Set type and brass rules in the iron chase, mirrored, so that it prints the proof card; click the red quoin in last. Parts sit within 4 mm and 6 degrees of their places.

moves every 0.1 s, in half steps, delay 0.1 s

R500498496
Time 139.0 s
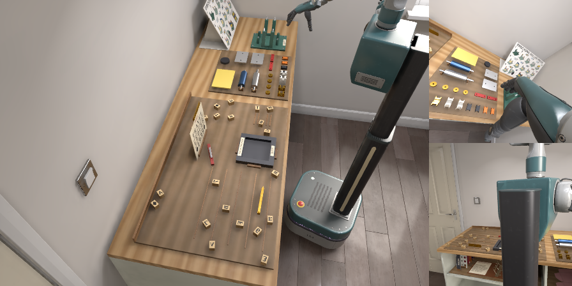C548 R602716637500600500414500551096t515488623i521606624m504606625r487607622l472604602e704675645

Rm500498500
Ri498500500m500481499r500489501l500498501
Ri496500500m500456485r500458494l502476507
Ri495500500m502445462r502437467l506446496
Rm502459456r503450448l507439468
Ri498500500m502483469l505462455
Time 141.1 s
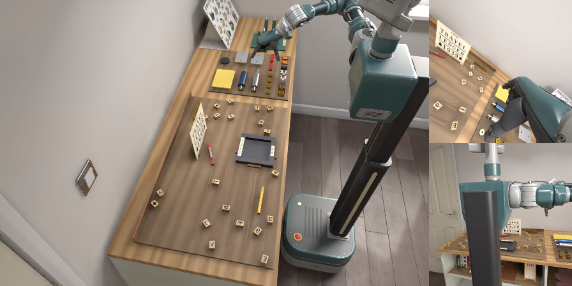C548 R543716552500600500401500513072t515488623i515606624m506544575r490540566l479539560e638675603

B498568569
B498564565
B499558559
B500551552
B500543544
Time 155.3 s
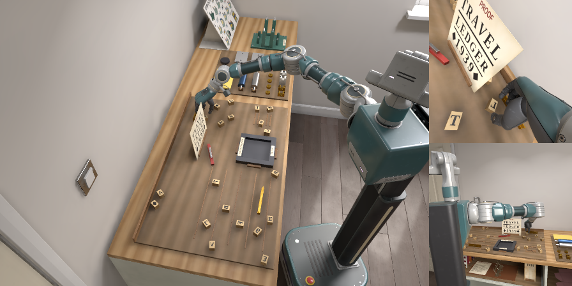C548 R481777546500600500405500469023t515520625i515573625m506543574r490540566l478539559e582704546

hold
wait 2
R502508492
R501518488502498502500
R501524488
R502522494t500504500i500499501
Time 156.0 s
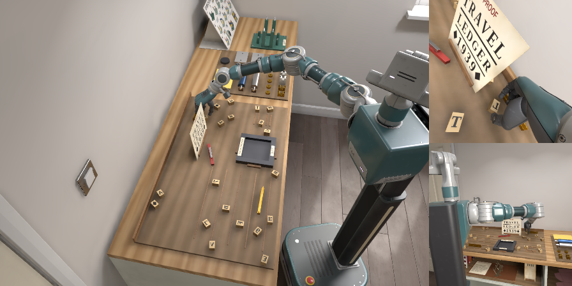C548 R481781545499600501405500468023t515521625i515573625m506543574r490540566l478539559e581706546

R504514498t500507500i500493501
hold
Rt500506500i500493500
R502496496t500504499i500495499
Rt500506498i501493498m500500497r500500497l501500498
R502496496
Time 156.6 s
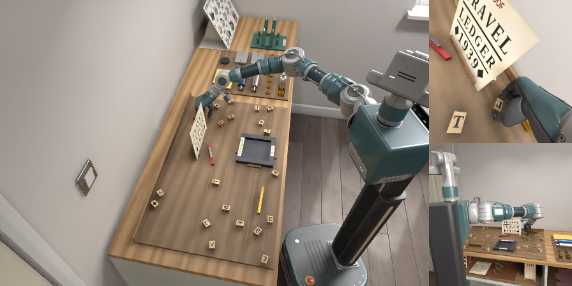C548 R481783545499600501405500468013t515527625i515566626m506543573r490540565l479539559e580706545

R502488496t500508498i501493498m500500497r500500497l501500497
R504474496m500500497r500500497
R514450495t501507499m500500497l500500498
R533434488
R572438467500500498500m500500497r500501498l500501498
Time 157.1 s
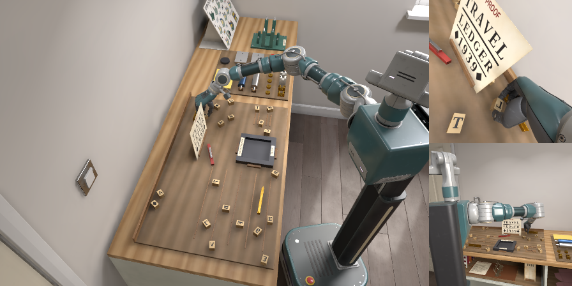C548 R483774544499600501405500468013t515527624i515566625m506544569r490540561l479539555e585703548

R609456445
R624472428500502494500
R618480416503506488500
R605488403505512480500
R593496392505516476500
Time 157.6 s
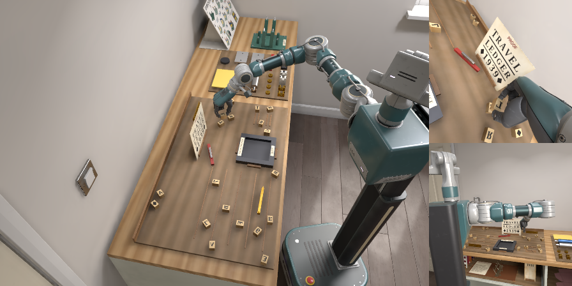C548 R509767529504600503404505471013t515527624i515566625m506544566r490541560l479540554e608698555

R578500386505522472500
R568502383503528472500
R554506380503536484500
R546508380502540498500
R537512392501542518500
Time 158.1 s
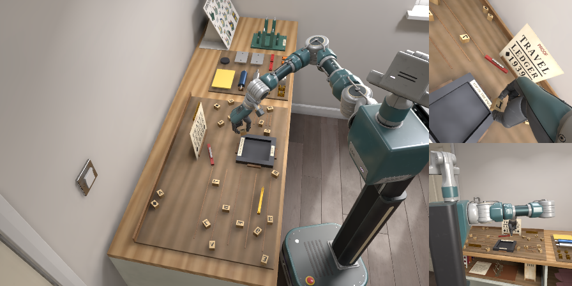C548 R528767497522598502402522499013t515527624i515566625m506544566r490541560l479540554e600699553

R530516409502538534500e451512486
R521522437502528534500
R510524462501516524500
R505520484500508510500
hold
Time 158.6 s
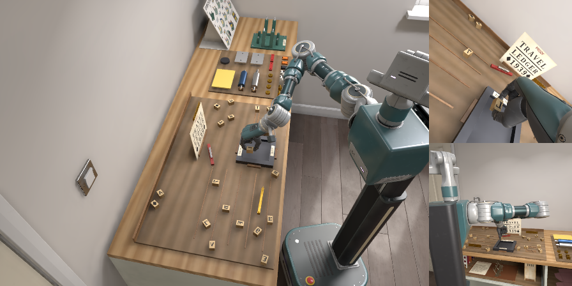C548 R531773482501600501402501520013t515527624i515566625m506544566r490541560l479540554e590703550

hold
hold
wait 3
R500500498
hold
hold
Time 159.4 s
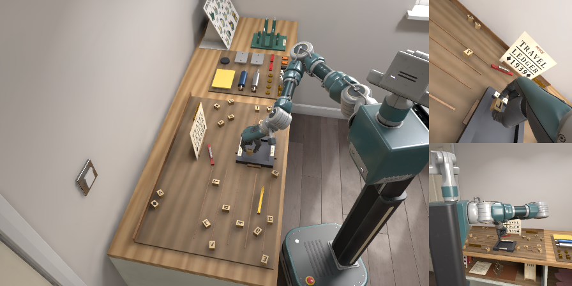C548 R531773482501600501402501520013t515527624i515566625m506544566r490541560l479540554e590703550

hold
R502506500
R500514500502502500500
R500522500
R502526498
R502528498
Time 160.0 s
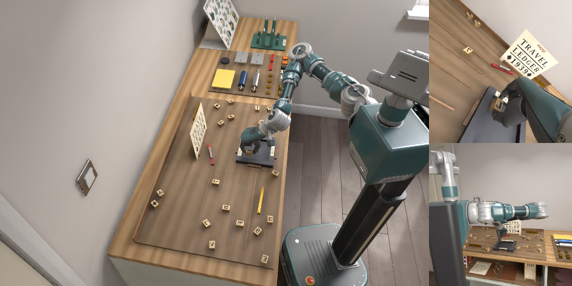C548 R530777483501600502402501521013t515527624i515566625m506544566r490541560l479540554e588704549

R502526498
R502518496
R500508494
R500502494
Rt500506499i500495499r500501499
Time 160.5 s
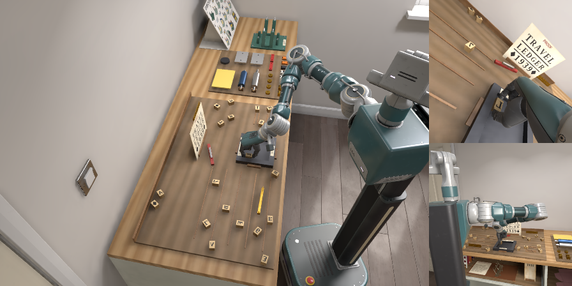C548 R530781482501600502402500521013t515527624i515566625m506544566r490541560l479540554e586706548

R502500496t500502500i500498500r500500499
Rt500499500i500501500r500499500
Ri500501500r500500501
Rt500498500i500502500
Rt500497500i500502500
Rt500496500i500503500
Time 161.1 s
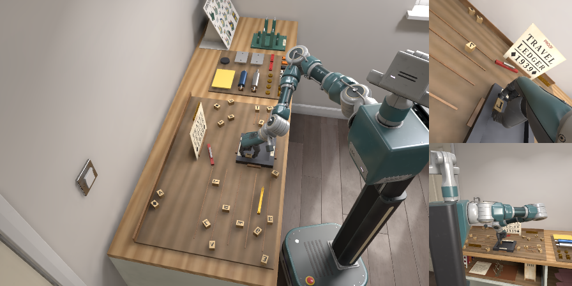C548 R530782482501600502402500521017t515525625i515569626m506544566r490541560l479540554e586706548

Rm500500502r500500502l500500502
Rt500499500r500499503l500499504
Rm500500505
Ri500501500m500499503r500500502
Rm500500502r500500501
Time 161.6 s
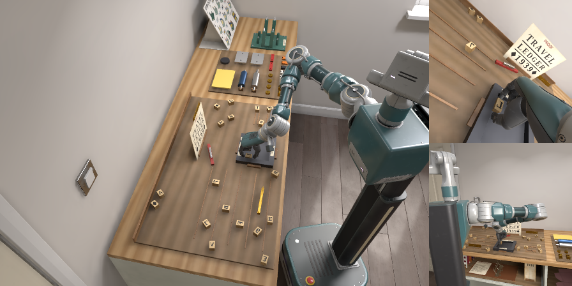C548 R530782482501600502402500521020t515522625i515571626m506543571r490541563l478539558e586706548

Ri500501500m500500501
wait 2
R502490498i500502500
R502478500
R507458512498498496500
R515448531498496490500t500498500i500501500m500500502r500500501l500500501
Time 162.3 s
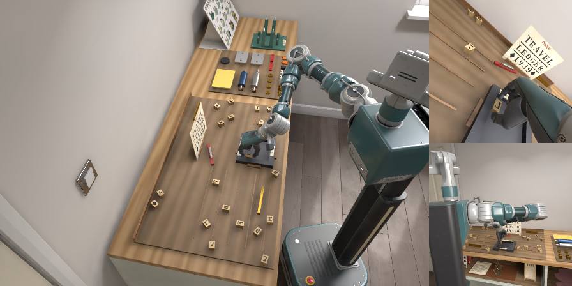C548 R530777483502600501402502521021t515522625i515573626m506543571r490540564l478539558e589704549

R527452563497490480500r500500502
R538468594495484474500
R545480614495480474500m500501501l501500501
R548486618497478478500
R550492619499478486500e622474504
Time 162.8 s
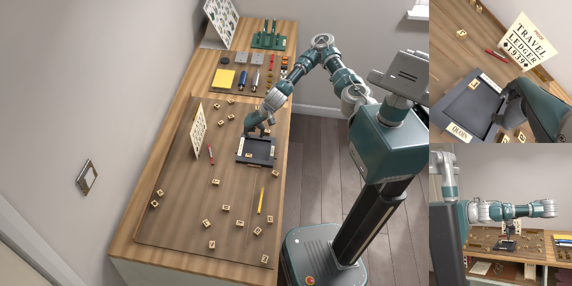C548 R542769510523597500403523505023t515521625i515573626m506544574r490540566l479539559e617695556

R550496619498478492500m500500501e614478495
R552500621500478500500e609480487
R554504623500478506500e601478481
R556508621499478514500e597482477
R554510617499478522500e593494472
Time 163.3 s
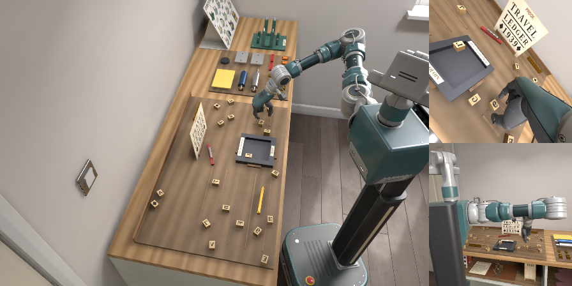C548 R554770538520598503403520488023t515520625i515573626m506543574r490540566l479539559e644690552

R551516607497480528500e581516472
R546524594497484526500e565546475
R531528568497488522500e543552484
R518530541497490514500
R507518516500494508500
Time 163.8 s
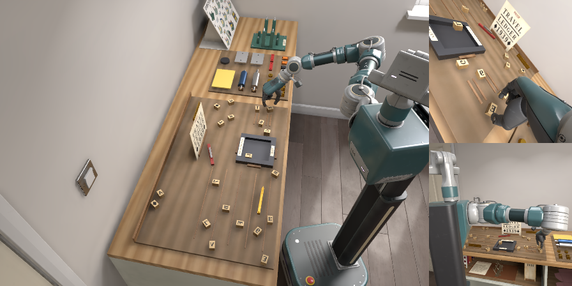C548 R563777561499600500403499475023t515520625i515573626m506543574r490540566l479539559e659698547

hold
R500500496
hold
hold
hold
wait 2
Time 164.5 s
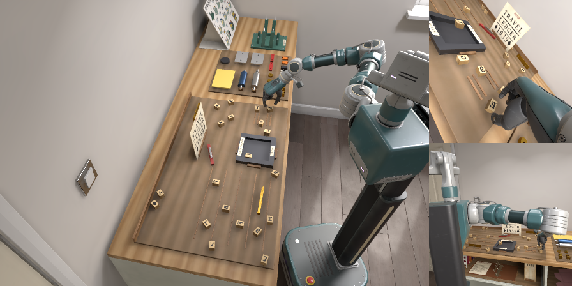C548 R563777561498600501403499475023t515520625i515573626m506543574r490540566l479539559e660699546

R498498496
hold
R498500498
R498500498
hold
R498500496
R498510492500500498500
R498522490
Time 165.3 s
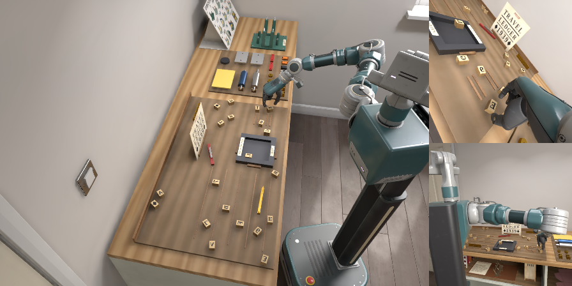C548 R563778560499600501403499475023t515520625i515573626m506543574r490540566l479539559e659699547

R500528492498500498500
R500524494t501504500i500497500
R500514496t501506500i500495500
Rt500506500i500495500
R498500498t500505500i500494500
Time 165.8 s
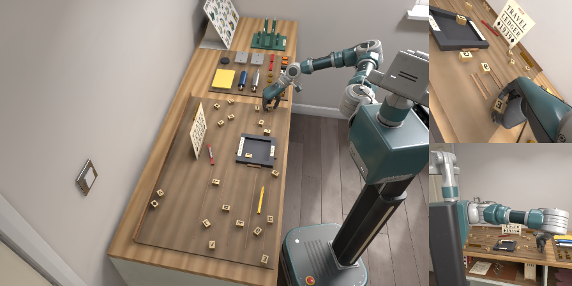C548 R563783559500600500403500475015t515526625i515569626m506543574r490540566l479539559e658700547

Rt500502500i500497500
Rt500505499i500495499m500500499r500500499l500500499
R500498498t500506498i500494498m500500497r500500497l500500498
R500490498t500507498i500493498l500500497
R498476496i501494499m500500497r500500497
R492454492502502496500m500500497r500500497l500500498
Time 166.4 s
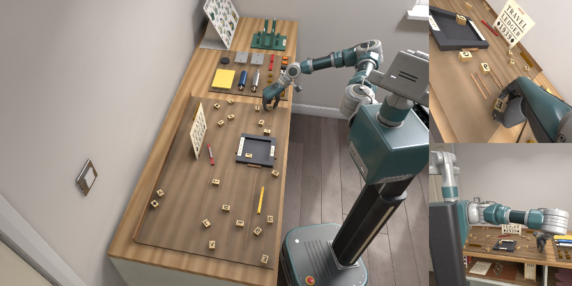C548 R563782559499600500403499475013t515527624i515566625m507544572r491540563l479539557e658700547

R481438483502504492500m500500497l500501498
R448442459505508482500e443452523
R417460434505514472500m500500497r499501498l500501498e404458535
R402476411505518470500e378478538
R405486401503522474500
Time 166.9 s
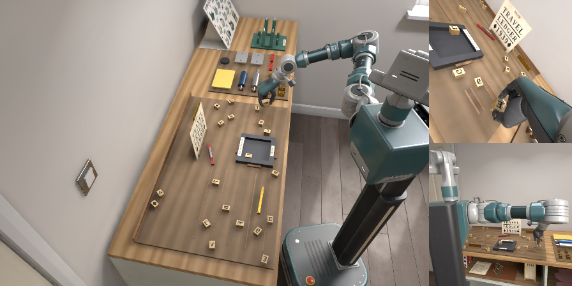C548 R549769547517599503403517484013t515528624i515567626m507544567r490541559l478540554e642690553

R417488392503524482500
R432492383502524490500
R448494375500524500500
R462498372500524508500
R478502371501522516500
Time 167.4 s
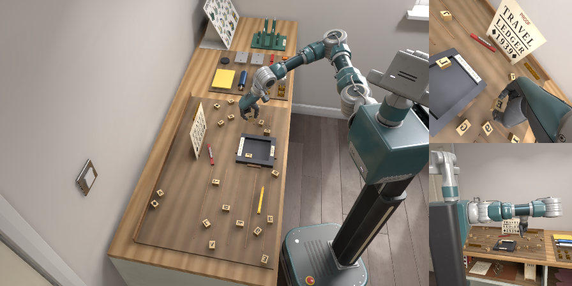C548 R532767518523597500403523504013t515528624i515567626m507544566r490541559l478541553e616694556

R490504371501522522500
R504510378503520526500
R509514392503516528500
R510522422503512522500
R508526456501508514500
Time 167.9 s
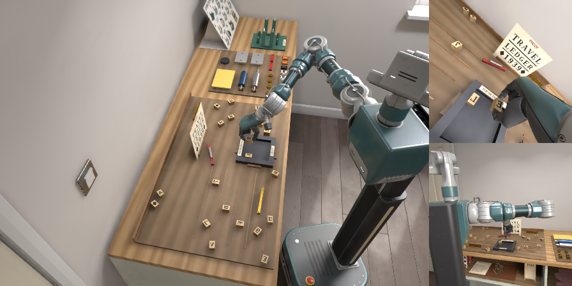C548 R531771489502600500402502519013t515528624i515567626m507544566r490541559l478541553e598701553

R507520482
R504508494
hold
hold
hold
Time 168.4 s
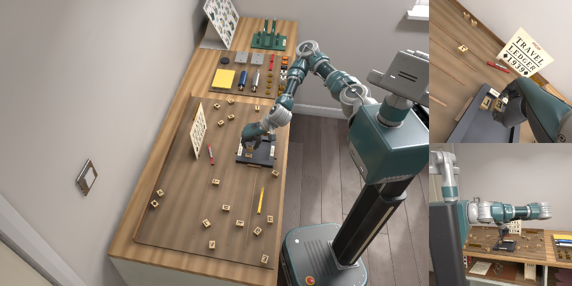C548 R532773487500600500402500521013t515528624i515567626m507544566r490541559l478541553e596703552

R502498498
hold
R504498500
hold
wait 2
R504514498498500500500
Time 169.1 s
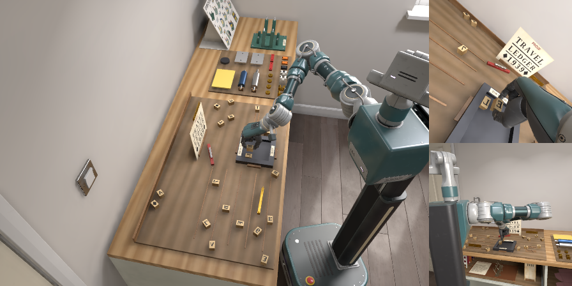C548 R532773488500600500402500521013t515528624i515567626m507544566r490541559l478541553e596703552

R504530498
R504536500498500500500
R504530498
R502520496e492500498
R500510492
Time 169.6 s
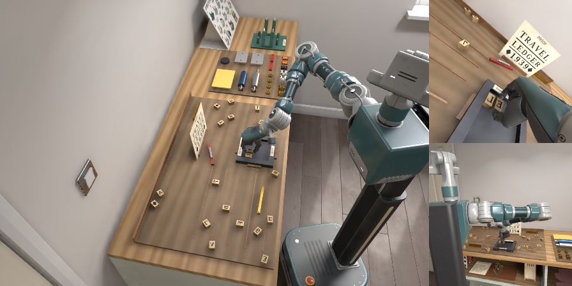C548 R532781488500600499402501521013t515528624i515567626m507544566r490541559l478541553e595704552

hold
R502500496t501504500i500495499
Rt500501500i500498500
Rt500499500i500501500
Ri500502500
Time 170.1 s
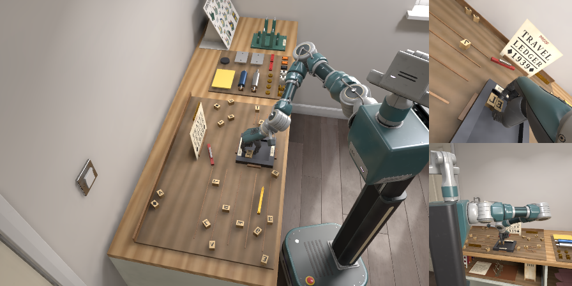C548 R532781487500600499402500521014t515526624i515568626m507544566r490541559l478541553e594704551

Rt500498500i500502500
Rt500498500i500502500
Rt500497500i500503500
Rm500500504r500500502l500500502
Rt500498500m500500506
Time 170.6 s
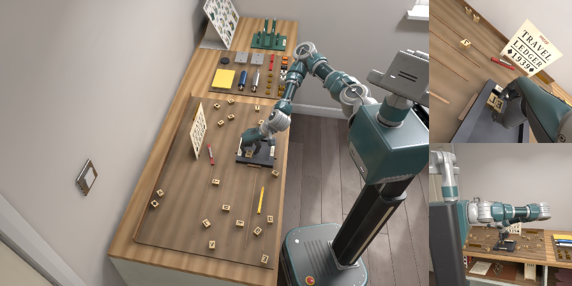C548 R532781487500600499402500521019t515523624i515572626m507543568r490541560l478540554e594704551

Rm500500506
Rm500499503r500500502l500500502
Ri500499500m500500502
Rr500500502
Rr500500502l500500502
Rr500500502
R502498498r500500502l501500501
R502490498l501499501
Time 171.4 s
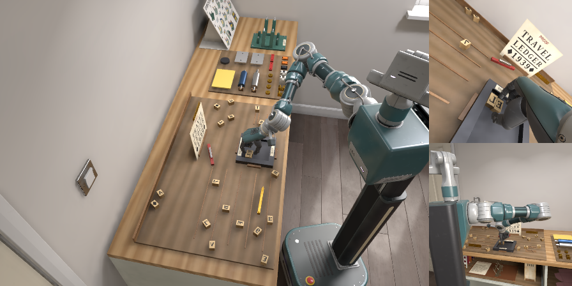C548 R532781487500600499402500521020t515523624i515571626m507543574r490541565l478540558e594704551

R502478496r500499501
R497460484500494498500r500499501
R488450465498486492500t500498500i500502500
R473456435499470484500
R460472408499456480500
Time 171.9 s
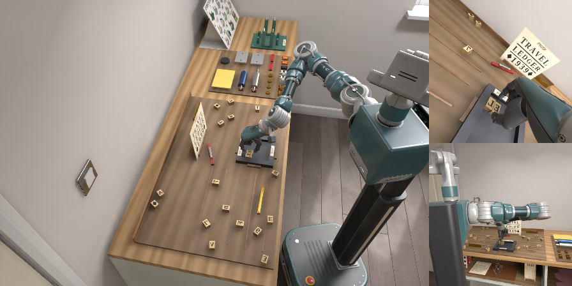C548 R530773482504600498401504514021t515522624i515572626m507543574r490540566l478539559e590704550

R453482392501450478500e396508447
R453488390503448480500
R455490388503448484500
R459494388503448488500
R457494388504448492500
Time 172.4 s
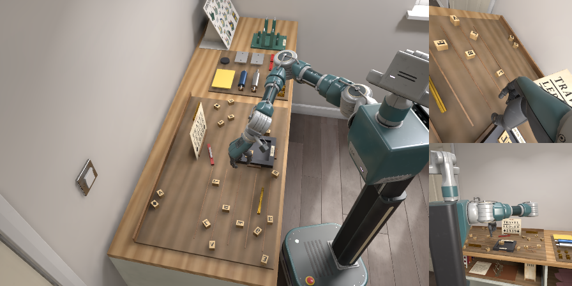C548 R519769455521598506407522470022t514521624i515573626m507543574r490540566l478539559e563706533

R457496388504448496500e418504408
R459498386502448498500e428500408
R459500388500446500500e438502407
R459502388496446504500e448510407
R459502390494448506500e458514410
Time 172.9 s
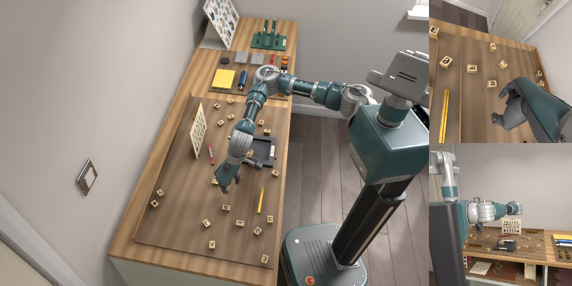C548 R506769424517597519435525428023t514521624i515573626m507543574r490540566l478539559e545707509

R461504392492448508500e466520410
R461506392488448509500e472522409
R461512394484448509500
R461512396482450509500
R463516404480454507500
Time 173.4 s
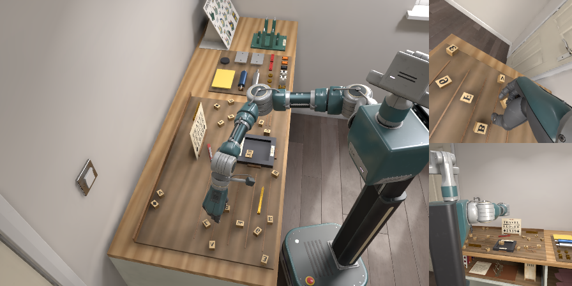C548 R495771396504599513473513405023t514521624i515573626m507543574r490540566l478539559e538713484

R466520414478458505500
R475526437482468505500
R486526459488478503500
R495516482
R500506494
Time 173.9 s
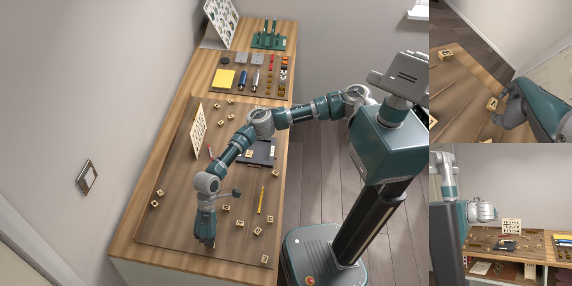C548 R489777381500600500497500400023t514521624i515573626m507543574r490540566l478539559e539721467

hold
hold
hold
R506510496500500502500
R510520492
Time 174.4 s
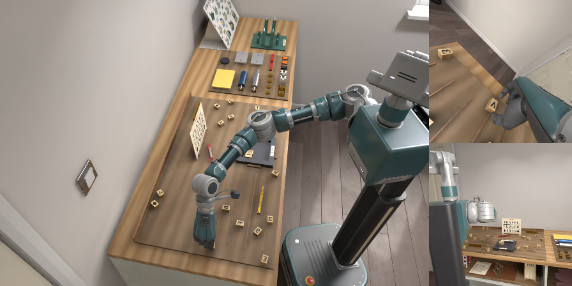C548 R489778381499600500497500400023t514521624i515573626m507543574r490540566l478539559e539721467

R510526494
R506524496t501503500i500495500
R502514498t501506500i500493500
R502504498i500493500
Rt500505500i500494499
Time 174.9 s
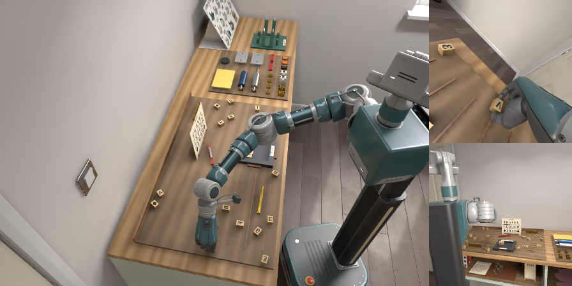C548 R489782380499600500497500400015t515525624i515567626m507543574r490540566l478539559e540724466

Rt500504500
Rt500504499i501494499r500500499
R502498500t500505498i501493498m500500497r500500497l501500498
R502490500t500506498i501492498
R502476500500498500500m500500497r500500497l501500497
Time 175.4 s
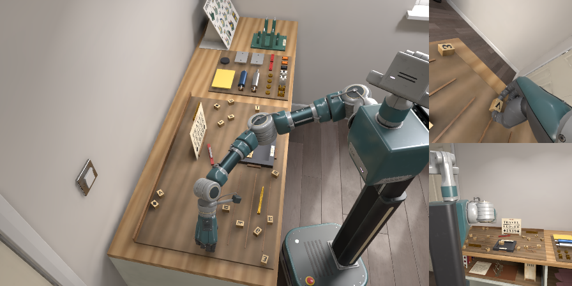C548 R489782380499600500497500400013t515526624i515565625m507543571r490540564l479539558e540724467

R506454506500496500500m500500497r500500497e491474514
R511438521500492500500m500500497l500500498
R525442559500480500500
R540460594500466500500m500501498r500501498l500501498
R546476616500460500500
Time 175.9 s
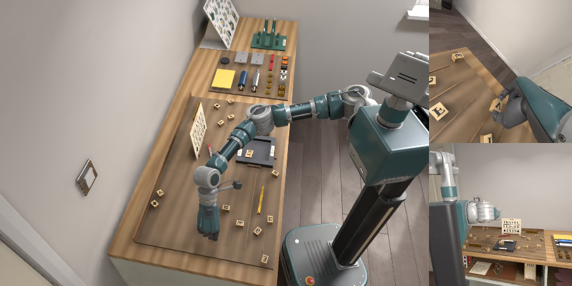C548 R494770391498600500511500401014t515526624i515565625m507544568r490540561l479540555e539719480

R548484618500458500500e516498593
R548488616500458498500e520496587
R549490614500456498500e524496581
R548494616500456498500e528502575
R548496618502456498500e533498574
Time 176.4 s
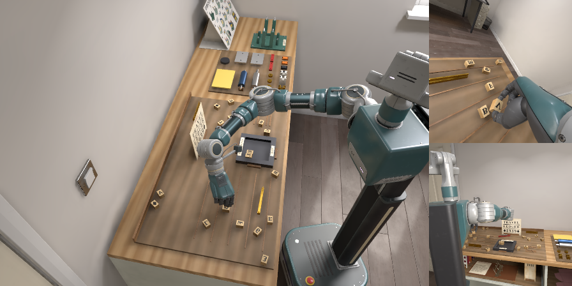C548 R505766422498600498547500412014t515526624i515565625m507545567r490541559l479541554e545718503

R548498618502458498500e533492570
R548498618502458498500t501507499i500494499r500501499
R548500616500458498500
R548502616500456498500
R548502618500456500500
